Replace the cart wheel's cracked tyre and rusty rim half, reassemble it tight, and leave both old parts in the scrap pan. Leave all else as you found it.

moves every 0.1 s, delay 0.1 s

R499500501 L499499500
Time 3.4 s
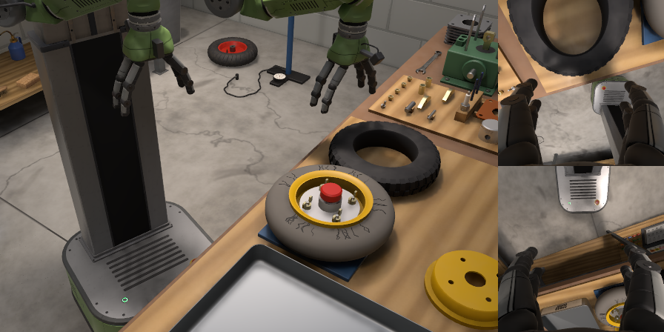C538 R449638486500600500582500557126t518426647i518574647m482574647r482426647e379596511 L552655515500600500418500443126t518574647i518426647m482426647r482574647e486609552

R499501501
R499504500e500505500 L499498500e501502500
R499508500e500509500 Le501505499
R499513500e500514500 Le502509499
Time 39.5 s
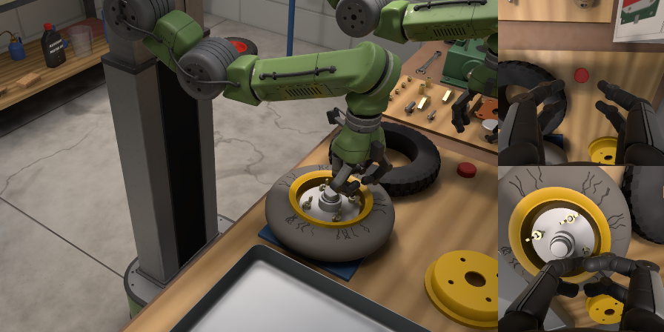C538 R546664439500600500591500541000t500500647i518511608m482511608r482489608e478617474 L621659486500600500580500441048t519532647i518468647m482468647r482532647e560611531

R499511499500555500500
R503509500500514500500
R508503501500468500500
R509500503500442500500
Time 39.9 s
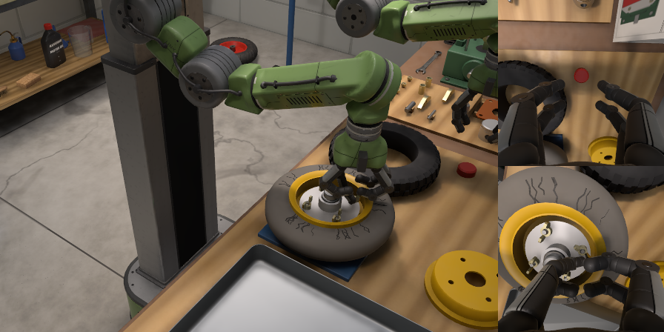C538 R546667439500600500600500497000t500500647i518511608m482511608r482489608e479621474 L621659486500600500580500441048t519532647i518468647m482468647r482532647e560611531

R508499505500437499500
R505499508500436499500
R504499510500436500500
R501499511500436500500t501503499e499489503 Le501499499
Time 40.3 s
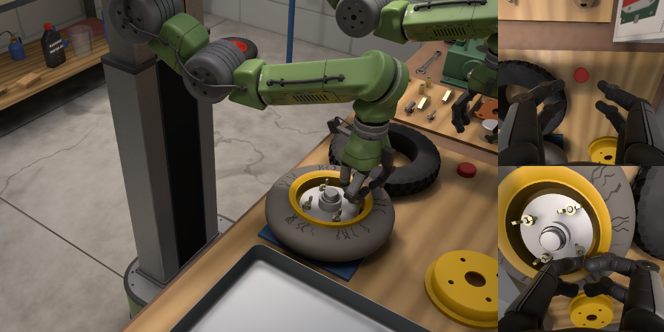C538 R550667440500600500566500575000t500497647i518511608m482511608r482489608e481618473 L621659485500600500580500441048t519532647i518468647m482468647r482532647e560611531

R498500512500436500500t501504499
R494500512501437500500t501505499
R491500510501436500500
R489500506500437500500t501506498
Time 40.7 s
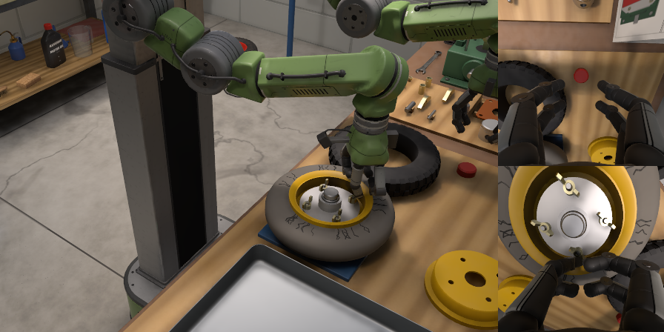C538 R550667444500600500482500598000t499498648i518511608m482511608r482489608e479614475 L621659486500600500580500441048t519532647i518468647m482468647r482532647e560611531

R489499504500445500500
R491494502500486500500t502506498
R495489500500532500500
R497489497500558500500t502506498
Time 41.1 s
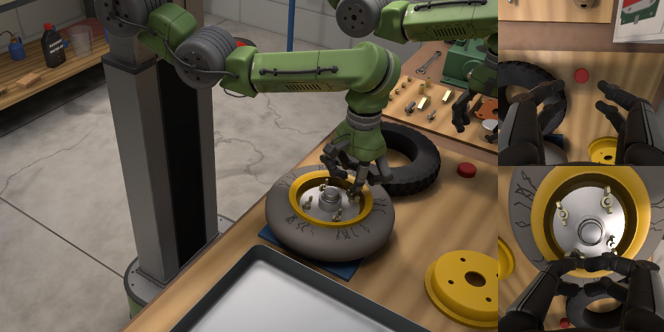C538 R547665445500600500440500580000t500501647i518511608m482511608r482489608e476612477 L621659486500600500581500441048t519532647i518468647m482468647r482532647e560611531

R497494494500564500500
R498497492500564501500t500498501
R498499492501564501500t499496501
R499499492500563500500e504504495
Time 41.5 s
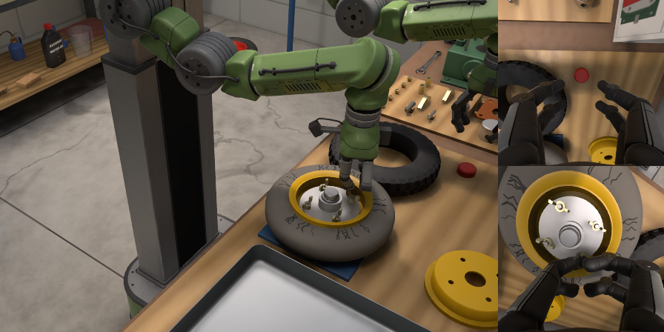C538 R546663443500600500525500597000t501503646i518511608m482511608r482489608e477615476 L621659486500600500580500441048t519532647i518468647m482468647r482532647e560611531

R498500492500563500500
R497500493500563500500
R497502494500564500500
R498507496500564501500
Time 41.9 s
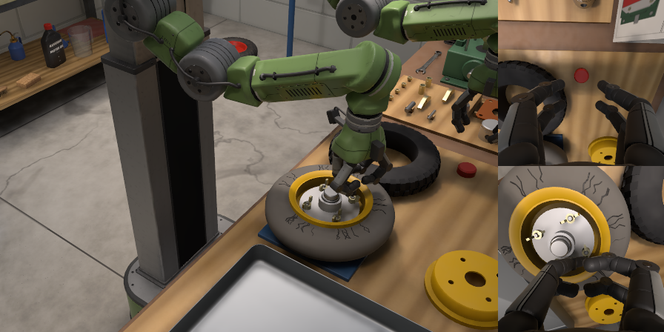C538 R545663440500600500591500541000t500500646i518511608m482511608r482489608e478617474 L621659486500600500581500441048t519532647i518468647m482468647r482532647e560611531

R500511498500555500500
R504509500500514500500
R507504501500468500500
R508500503500442499500
